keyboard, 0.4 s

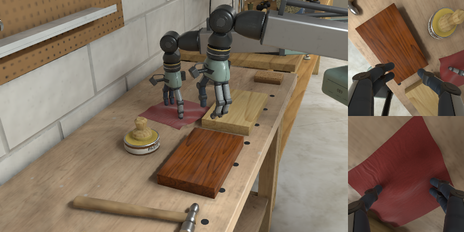R -29 599 1187, 0 100 1, -35 -1 94, 100, tips 0 -59 146, 12 58 147, -12 58 146. L 76 461 906, -13 99 2, -49 -9 87, 48, tips 0 33 146, 12 -32 147, -12 -32 147. Camera 615, -2 47 88, 100 5 0

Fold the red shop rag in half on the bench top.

R> a1 r12 x2 thumb 0 0 -1 middle 0 1 0
